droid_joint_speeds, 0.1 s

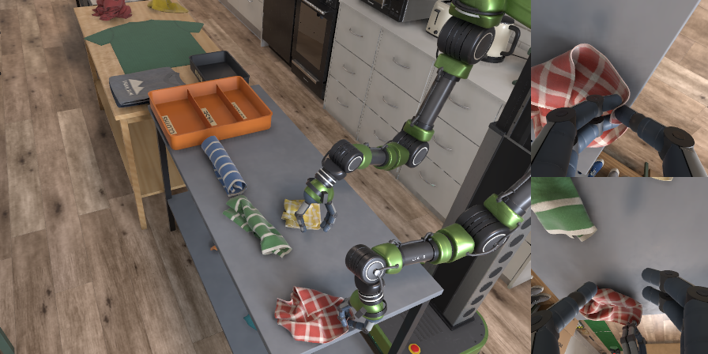R joints -12 11 104 -4 -67 -154, 610 -82 132, 13 25 -96, -98 16 -10, 50, tips 0 -34 146, 12 33 147, -12 33 147. L joints -5 29 67 -24 -104 -66, 643 187 39, 14 -22 -96, -36 90 -26, 0, tips 0 4 141, 12 -6 144, -12 -5 143. Torso joints 688. Base. Camera 1160 633 1083, -35 -67 -65, -91 42 5

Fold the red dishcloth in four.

[0.01, -0.01, 0.02, 0.01, -0.01, -0.01, 0.60, 0.000, 0.000, 0.000, 0.000, 0.000, 0.000, 0.000, 0.000, 0.000, -0.04, -0.12, 0.34, -0.07, 0.09, -0.42, 1.00, 0.000, 0.000, 0.000, 0.000, 0.000, 0.000, 0.000, 0.000, 0.000, 0.000, 0.000, 0.000, 0.00]
